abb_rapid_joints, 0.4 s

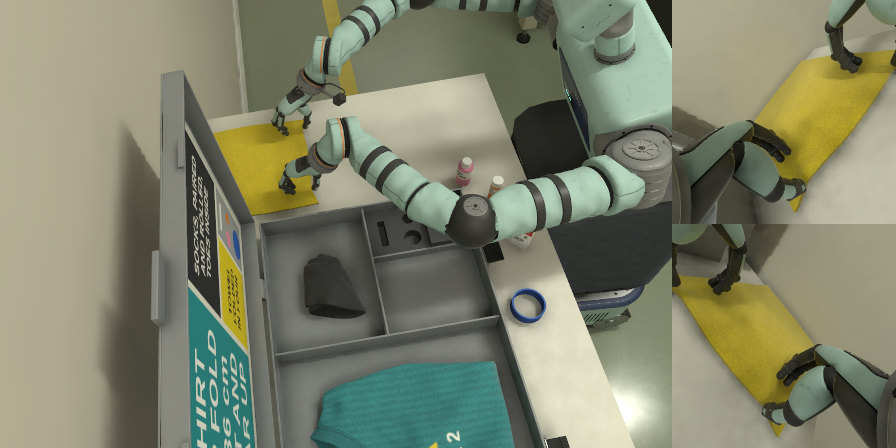R joints 101 44 -70 69 85 -71 60, 742 -101 25, 2 0 -100, 98 21 2, 33, tips 12 16 104, 18 62 105, 4 62 105. L joints 106 40 -75 70 83 -76 78, 732 67 27, 1 -1 -100, -100 7 -1, 34, tips 12 -16 104, 18 -62 105, 3 -62 105. Torso joints 97. Base. Camera 639 753 1024, 2 -51 -86, -99 8 -7
T_ROB_R: MoveAbsJ [101.2,44.2,-69.7,69.3,84.5,-71.5,60.4], vmax, fine, tool0;
T_ROB_R: g_MoveTo 33.4;
T_ROB_R: Set_thumb [12.3,16.2,104.3];
T_ROB_R: Set_index [17.8,61.9,105.5];
T_ROB_R: Set_middle [3.5,62.5,105.5];
T_ROB_L: MoveAbsJ [105.5,40.5,-75.1,70.4,83.3,-76.5,77.6], vmax, fine, tool0;
T_ROB_L: g_MoveTo 33.7;
T_ROB_L: Set_thumb [12.1,-16.1,104.5];
T_ROB_L: Set_index [17.8,-62.2,105.4];
T_ROB_L: Set_middle [3.1,-62.4,105.2];
Set_torso [96.6];
Set_base [0.0,0.0,0.0];

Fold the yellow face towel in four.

T_ROB_R: MoveAbsJ [101.2,41.8,-69.3,64.5,84.5,-70.2,57.4], vmax, fine, tool0;
T_ROB_R: g_MoveTo 33.5;
T_ROB_R: Set_thumb [12.4,15.9,104.3];
T_ROB_R: Set_index [17.8,62.0,105.5];
T_ROB_R: Set_middle [3.6,62.0,105.4];
T_ROB_L: MoveAbsJ [105.1,38.3,-74.7,65.7,82.9,-74.7,74.4], vmax, fine, tool0;
T_ROB_L: g_MoveTo 34.0;
T_ROB_L: Set_thumb [12.2,-15.8,104.5];
T_ROB_L: Set_index [17.8,-62.7,105.4];
T_ROB_L: Set_middle [3.2,-62.9,105.2];
Set_base [0.1,0.0,0.0];
